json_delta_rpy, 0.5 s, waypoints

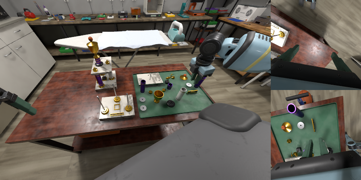R 406 -514 146, -5 -16 -99, -96 28 0, 21. L 477 265 246, 0 0 -100, 0 100 0, 110. Base. Head -26 49. Camera 208 -34 508, 59 -28 -76, -44 -90 0

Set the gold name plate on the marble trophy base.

{"right": {"position": {"x": -7.7, "y": -50.9, "z": -72.0}, "rotation": {"roll": -1.3, "pitch": 0.2, "yaw": 0.0}}, "left": {"position": {"x": 0.1, "y": -0.1, "z": 0.2}}, "base": {"forward": -0.1, "left": -0.1, "turn_left": 0.0}}
